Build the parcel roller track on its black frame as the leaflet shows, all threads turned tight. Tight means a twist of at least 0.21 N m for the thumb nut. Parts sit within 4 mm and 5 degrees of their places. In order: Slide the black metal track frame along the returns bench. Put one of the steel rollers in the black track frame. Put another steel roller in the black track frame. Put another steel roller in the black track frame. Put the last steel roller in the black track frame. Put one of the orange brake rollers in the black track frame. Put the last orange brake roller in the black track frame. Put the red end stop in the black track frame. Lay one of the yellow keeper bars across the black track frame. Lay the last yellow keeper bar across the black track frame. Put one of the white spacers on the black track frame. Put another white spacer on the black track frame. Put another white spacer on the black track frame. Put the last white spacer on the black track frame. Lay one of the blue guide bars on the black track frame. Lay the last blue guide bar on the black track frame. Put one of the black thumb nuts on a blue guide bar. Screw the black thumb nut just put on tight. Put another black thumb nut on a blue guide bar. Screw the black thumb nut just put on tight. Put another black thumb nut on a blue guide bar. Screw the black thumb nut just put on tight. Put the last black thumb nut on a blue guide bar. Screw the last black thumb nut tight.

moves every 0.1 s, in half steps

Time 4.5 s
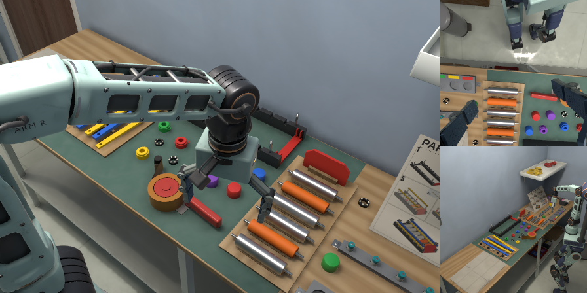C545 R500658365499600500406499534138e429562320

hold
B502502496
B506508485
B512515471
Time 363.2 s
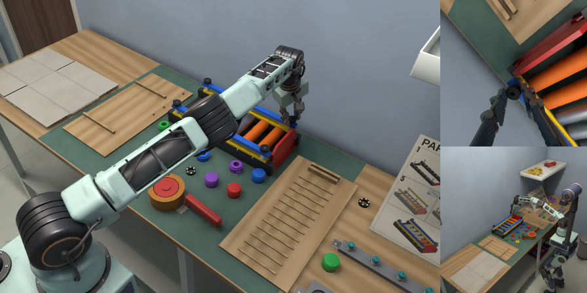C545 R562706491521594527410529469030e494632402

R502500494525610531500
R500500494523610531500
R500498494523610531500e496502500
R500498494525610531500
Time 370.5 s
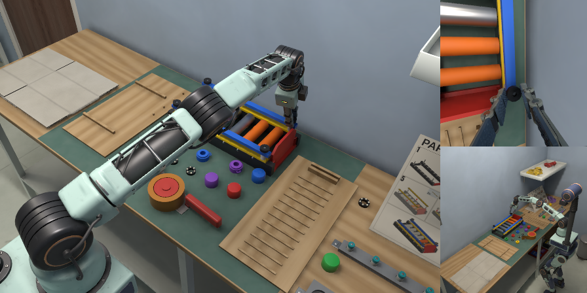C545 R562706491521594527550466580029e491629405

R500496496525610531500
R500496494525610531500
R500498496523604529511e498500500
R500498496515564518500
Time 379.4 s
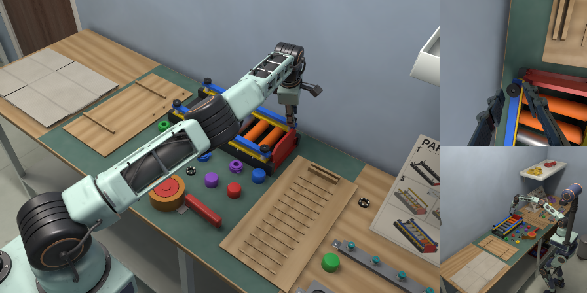C545 R561703490521594527485530406040e495631400

R502508502475394469500
R502514502475398471496
R502516500483436482500
R500514502494478494487
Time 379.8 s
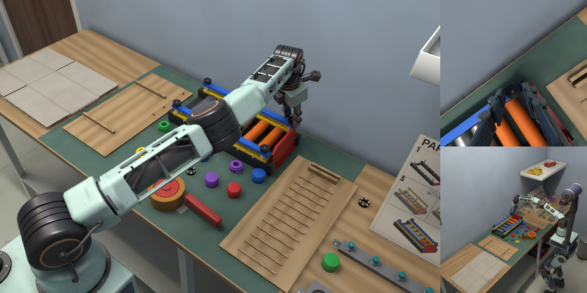C545 R561705490521594526552512415036e496634400

hold
hold
hold
R502502500502508502495
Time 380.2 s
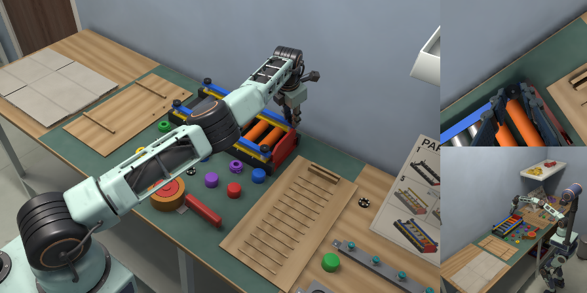C545 R561706490521594526553511416029e496635400

R502502500512546514500
R502502500523586523500
R502500498527604529500
R504498498527610531500
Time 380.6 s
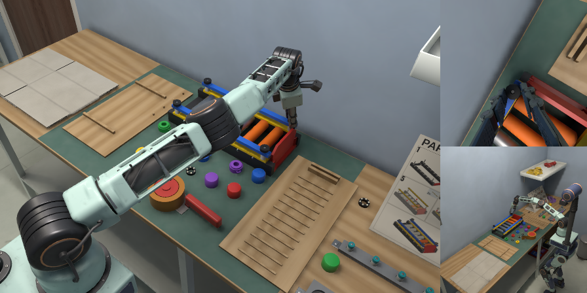C545 R561706491522594526502527404030e496634400

R504498496527612531500
R504500496527612531500
R504500494525608529500e500498498
R502500494525610529500
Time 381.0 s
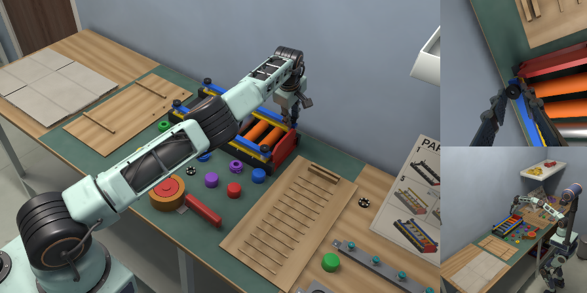C545 R561706491521594527426533441030e495633401

R502500494525610531500
R500500496525610531500
R500500498525608529500
R500498498525608529500
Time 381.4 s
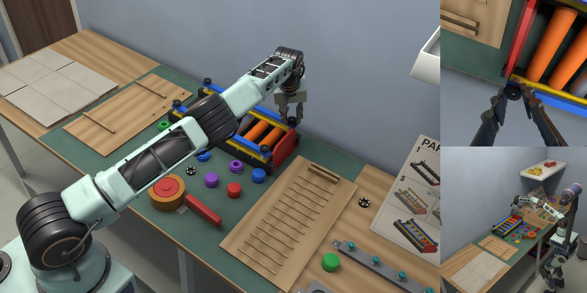C545 R562706490522594526404516521028e494631402

R500498498527608531500
R500498498527608529500e502494498
R502500498525608529500
R502500498525608531500
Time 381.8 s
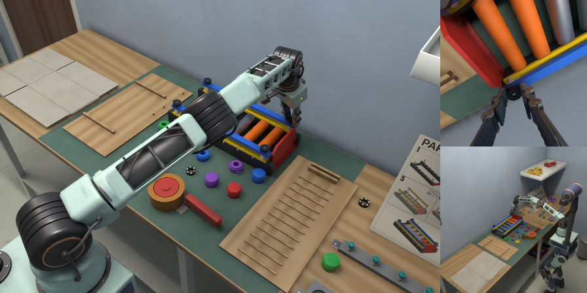C545 R561706490522594526450488586028e493630403

R502498498527608531508
R502498498529610529506
R502496496527608529500
R502498496527608529500
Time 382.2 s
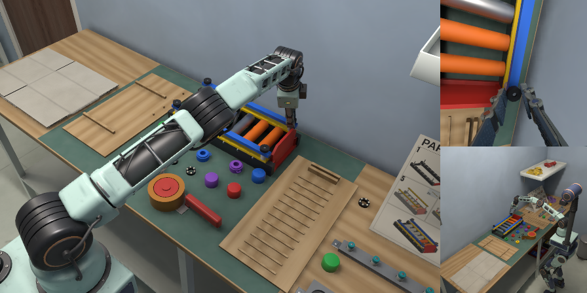C545 R561707491521594527530468590029e492629404

R502498494525610531500
R502498494525608531500
R500498494525608529500e500492500
R500498494523600527511
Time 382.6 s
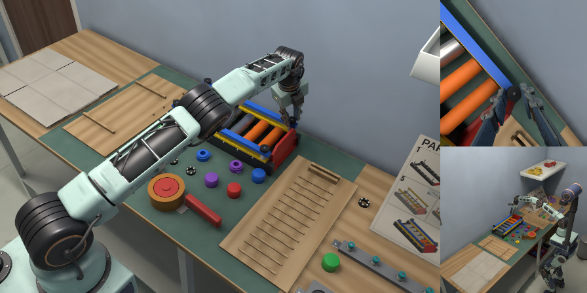C545 R562706491522594527590470531029e491628405

R500498494515566520500
hold
hold
R498502502
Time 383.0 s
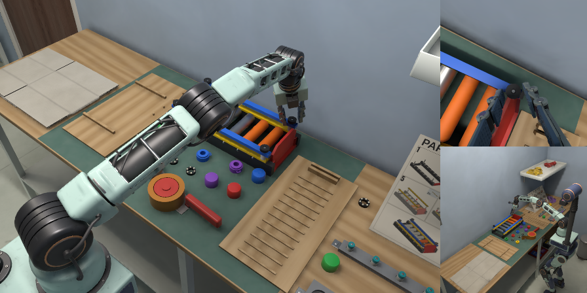C545 R562706490521594527597477502040e490628405

R498502500500500500500
hold
hold
hold
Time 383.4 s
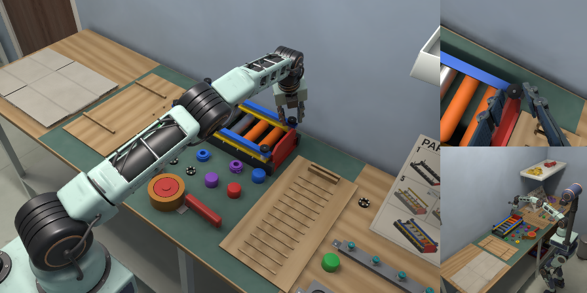C545 R561706490521594527597477502040e490627405

R500492500490454488500
R500486498477410475500
R500484496475394471500
R498486498475392471500
